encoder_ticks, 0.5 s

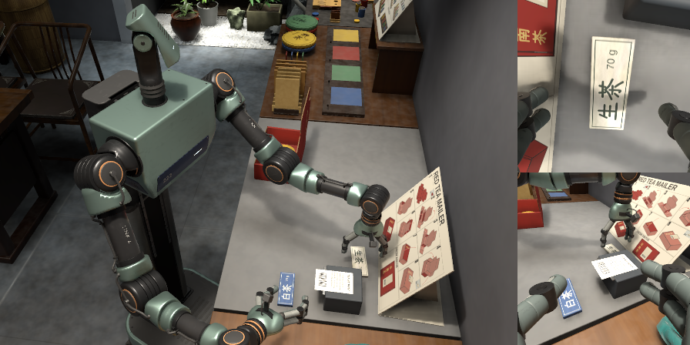R joints 28 16 78 88 -96 8, 565 -131 1027, 4 95 -31, 99 0 12, 69, tips 0 -44 146, 12 42 147, -12 42 146. L joints 43 1 54 1 -97 29, 634 250 861, 0 0 -100, -87 -49 0, 104, tips 0 62 146, 12 -60 147, -12 -60 147. Torso joints 750. Base. Camera 871 -726 2054, -41 62 -67, 84 54 -1
2365,2234,2937,3049,955,2138,69,0,-44,146,12,42,147,-12,42,146,2542,2063,2663,2059,940,2374,104,0,62,146,12,-60,147,-12,-60,147,750,0,0,2048

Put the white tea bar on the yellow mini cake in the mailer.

2368,2234,2932,3048,955,2136,69,0,-44,146,12,42,147,-12,43,146,2545,2062,2656,2058,943,2375,104,0,62,146,12,-60,147,-12,-59,147,750,-1,-1,2048
